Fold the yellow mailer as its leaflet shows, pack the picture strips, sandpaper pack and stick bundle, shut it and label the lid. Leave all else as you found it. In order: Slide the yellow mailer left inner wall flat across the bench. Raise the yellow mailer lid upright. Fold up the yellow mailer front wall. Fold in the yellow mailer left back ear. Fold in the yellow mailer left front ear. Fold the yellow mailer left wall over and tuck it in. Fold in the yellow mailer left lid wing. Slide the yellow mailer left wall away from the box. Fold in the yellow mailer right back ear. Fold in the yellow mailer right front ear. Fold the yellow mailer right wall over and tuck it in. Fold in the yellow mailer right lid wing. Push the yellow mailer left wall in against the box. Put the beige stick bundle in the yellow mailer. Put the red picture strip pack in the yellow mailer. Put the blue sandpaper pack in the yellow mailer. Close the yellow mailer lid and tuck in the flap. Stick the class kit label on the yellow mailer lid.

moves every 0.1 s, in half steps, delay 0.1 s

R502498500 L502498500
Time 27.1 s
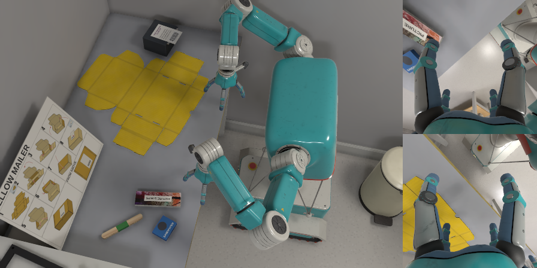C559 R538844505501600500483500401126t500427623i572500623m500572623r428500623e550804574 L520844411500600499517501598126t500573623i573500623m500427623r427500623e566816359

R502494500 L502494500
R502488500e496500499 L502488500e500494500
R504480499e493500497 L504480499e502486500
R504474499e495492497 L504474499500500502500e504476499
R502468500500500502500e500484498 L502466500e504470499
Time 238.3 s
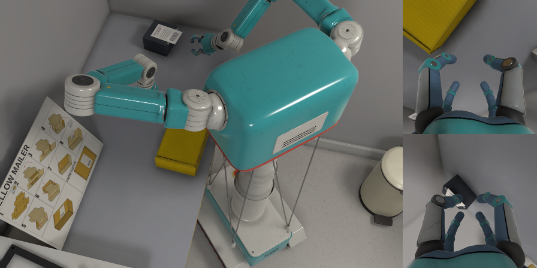C559 R512847565439565546453518413038t500474623i525500623m500525623r475500623e588759565 L469839486501600501473501404067t500540623i540500623m500460623r460500623e433751432

R488502514522470506500
R489502516521470504500
R489502516521470504500
R489502516522470506500
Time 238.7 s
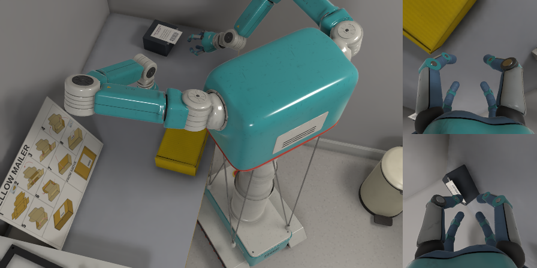C559 R509847569427556540473531409038t500474623i525500623m500525623r475500623e591763567 L469839486501600501473501404067t500540623i540500623m500460623r460500623e433751432

R489500516520470507500
R489500518520470507500e520518508
R491500518522470506500e518520507
R491500516522470506500
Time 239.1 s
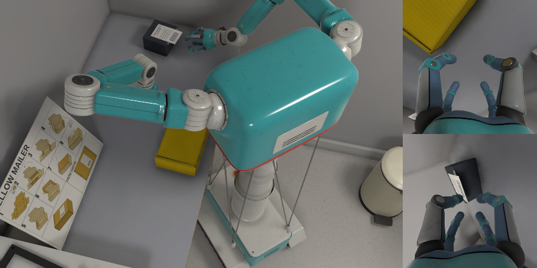C559 R506848573416545529494546411038t500474623i525500623m500525623r475500623e596768569 L469839486501600501473501404067t500540623i540500623m500460623r460500623e433750432

R491498518522468506500
R492494520520468507500
R493494520521470504500
R495494519521470504500
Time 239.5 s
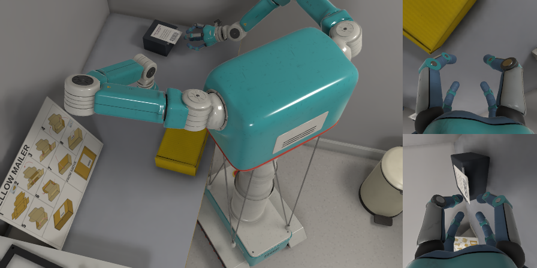C559 R504848576409539516510557418038t500474623i525500623m500525623r475500623e601773571 L469839486501600501473501404067t500540623i540500623m500460623r460500623e433751432

R497492517517474505500e519524503
R500494512513482504500e508514500
R499494504507490503500e504508499
hold
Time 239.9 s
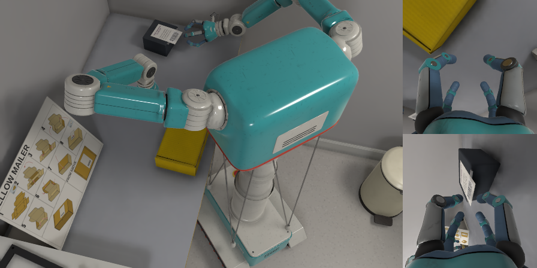C559 R503847580407535505521566428038t500474623i525500623m500525623r475500623e605778572 L469839486501600501473501404067t500540623i540500623m500460623r460500623e433750432

hold
hold
hold
hold
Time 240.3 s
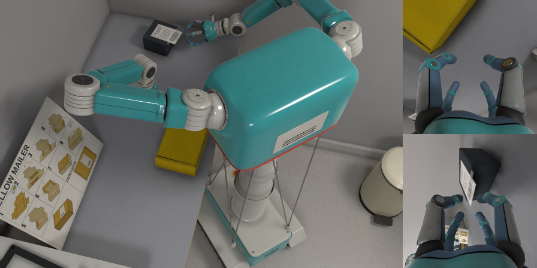C559 R503847580406535504521566428038t500474623i525500623m500525623r475500623e605778572 L469839486501600501473501404067t500540623i540500623m500460623r460500623e433750432

R499496496
hold
hold
hold
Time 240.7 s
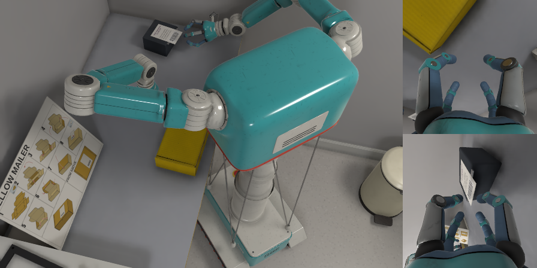C559 R503847579406535504521566428038t500474623i525500623m500525623r475500623e605778571 L469839486501600501473501404067t500540623i540500623m500460623r460500623e433750432

R494510501502498500500
R486520503502496500500
R478522504500496500500
R472514505
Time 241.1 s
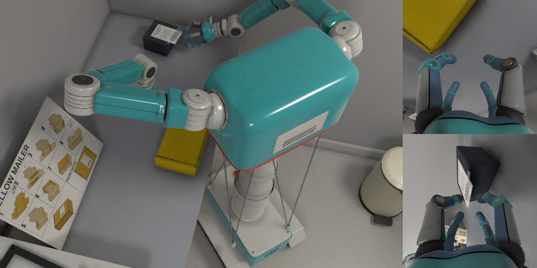C559 R500851580406535503523567429038t500474623i525500623m500525623r475500623e601782569 L469839486501600501473501404067t500540623i540500623m500460623r460500623e433750432

R472506503
R472500501
R472498501
R476498502
